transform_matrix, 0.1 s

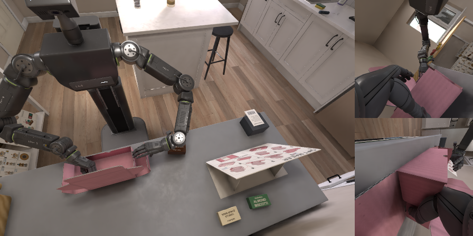R 500 -116 844, 77 -15 -62, 12 99 -9, 0, tips 14 36 101, 18 48 104, 3 48 104, -10 46 101, -23 49 92. L 480 161 912, 12 -65 -75, 13 76 -64, 81, tips 12 11 103, 18 -89 104, 3 -90 105, -11 -90 102, -23 -85 87. Base. Camera 787 193 1689, -50 22 -84, 30 95 7
right matrix: -0.622 0.124 0.773 0.500 0.009 0.988 -0.152 -0.116 -0.783 -0.087 -0.616 0.844; gripper: 0.000; thumb: 0.014 0.036 0.101; index: 0.018 0.048 0.104; middle: 0.003 0.048 0.104; ring: -0.010 0.046 0.101; little: -0.023 0.049 0.092
left matrix: -0.984 0.132 0.119 0.480 0.024 0.761 -0.649 0.161 -0.177 -0.635 -0.752 0.912; gripper: 0.081; thumb: 0.012 0.011 0.103; index: 0.018 -0.089 0.104; middle: 0.003 -0.090 0.105; ring: -0.011 -0.090 0.102; little: -0.023 -0.085 0.087
base: 0.000 0.000 0.000

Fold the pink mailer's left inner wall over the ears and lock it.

right matrix: -0.591 0.127 0.797 0.502 0.010 0.989 -0.150 -0.118 -0.807 -0.081 -0.585 0.838; thumb: 0.015 0.046 0.097; index: 0.017 0.041 0.101; middle: 0.003 0.048 0.103; ring: -0.010 0.045 0.101; little: -0.023 0.050 0.092
left matrix: -0.984 0.131 0.118 0.480 0.024 0.762 -0.647 0.161 -0.175 -0.634 -0.753 0.902; index: 0.017 -0.089 0.105; little: -0.024 -0.088 0.085
